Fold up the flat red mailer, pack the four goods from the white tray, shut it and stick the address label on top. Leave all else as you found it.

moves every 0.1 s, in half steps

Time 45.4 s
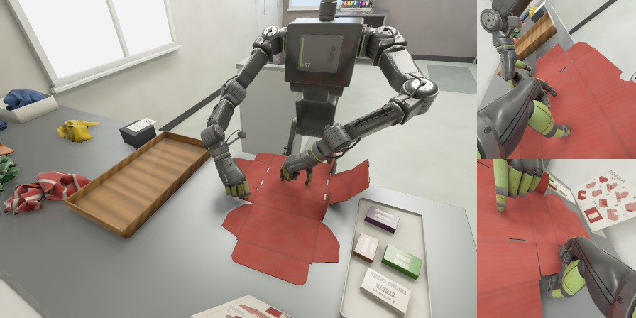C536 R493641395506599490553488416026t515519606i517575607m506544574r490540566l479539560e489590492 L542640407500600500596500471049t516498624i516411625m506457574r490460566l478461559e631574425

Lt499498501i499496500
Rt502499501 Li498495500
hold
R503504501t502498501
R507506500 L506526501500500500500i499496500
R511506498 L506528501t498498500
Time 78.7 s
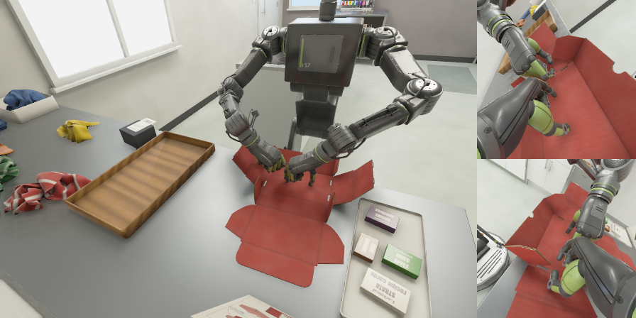C536 R523632420508598516589500455013t517528606i518566608m506544573r490541562l478539556e485588494 L545640405500600500596500472046t515495625i515414625m506456573r490459564l479461558e634574425

R496424491487500506500r500500502l501500502
R493432478488502508500t500497500r500500502l501500502 L509524506
R480450453487506509500r500500502 L511508505
R473470431482508510500t500498500i500501500r500500502 L509490503t500501500r500500501l500500501
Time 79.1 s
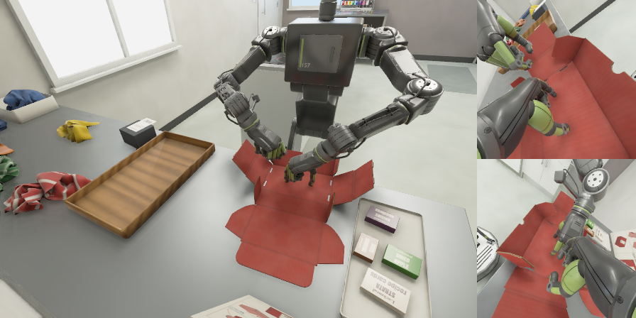C536 R520617414502600506588501453017t517524606i517569608m506543574r490541565l479539559e483582492 L546640405500600500596500472045t515494625i514412625m506456573r490459564l479461558e635573425

R469480419481508511500e524464460 L513486501
R469482415481508511500i500502499 L516488499501502502500m500500501
R468490420482508512500 L513502501r500500501l500500501
R472502430483508511500i500500499 L506514501t500501500i500499500m500500501e494504502
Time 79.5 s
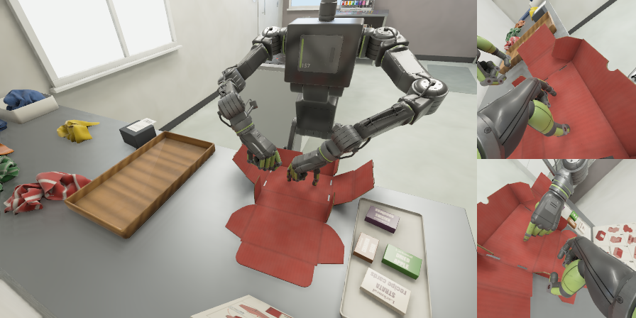C536 R513614394494600492585501448019t517523606i517571607m506543574r490541566l479539559e490574483 L548639404500600501596500471048t515496625i515410625m506456574r490459565l479461559e637573425

R479526451486506507500t500501500i500499500 L501522502
R487546470491502504500 L501524502
R495538489495500503500 L504526502
hold
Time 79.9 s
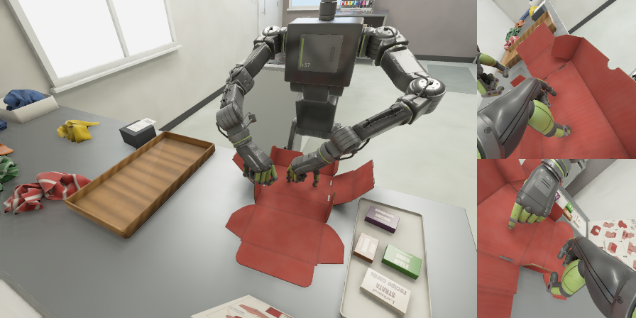C536 R509621386491598485584500445018t517524606i517570607m506543574r490541566l479539559e497573478 L548640404500600500596500471051t516499624i515410625m506456574r490459566l479461560e636573425

R498502501 Li500499500
Lt498498500
Lt498497500
hold
R498510501 Li500498500
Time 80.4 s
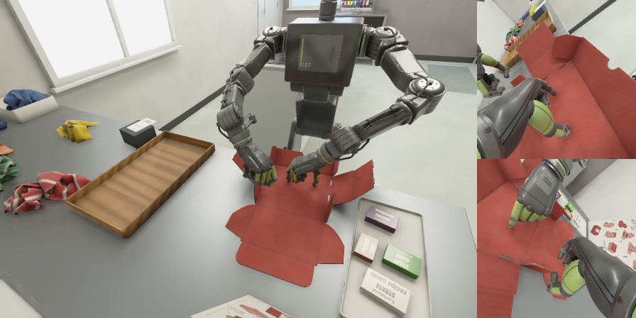C536 R509621386490598485584500445018t517524606i517570607m506543574r490541566l479539559e497574478 L548640404500600500596500471051t516499624i515410625m506456574r490459566l479461560e636573425

R495528503 Lt497496500
R493540504500502500500
R492544506
R493534504 Lt497496501
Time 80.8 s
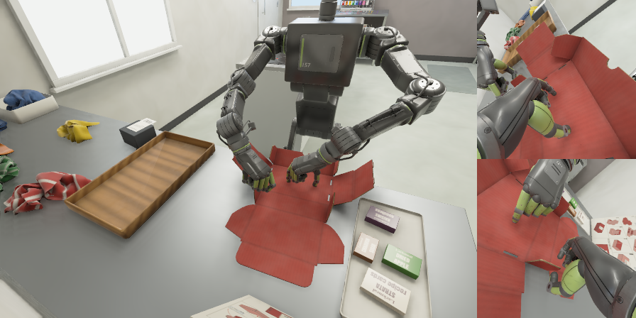C536 R508629387490598485583500444018t517524606i517570607m506543574r490541566l479539559e498577479 L548640404500600500596500472051t516498624i515409625m506456574r490459566l479461560e636573425

R497514502 Lt496495501
Li500499501
hold
Rt500504500i500496500
